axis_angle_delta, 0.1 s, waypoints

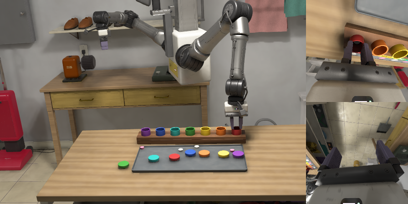R 453 -251 330, 0 0 -100, 0 -100 0, 94. L -45 610 75, -1 0 -100, 96 -29 -1, 24. Base. Camera 546 2113 763, -14 -93 -33, -98 18 -8

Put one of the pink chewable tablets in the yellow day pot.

right position: 0.0 0.0 0.0
left position: 0.9 1.5 0.3; rotation: -0.30 -0.60 -0.74 0.7; gripper: 2.8
base: 0.0 0.0 0.0
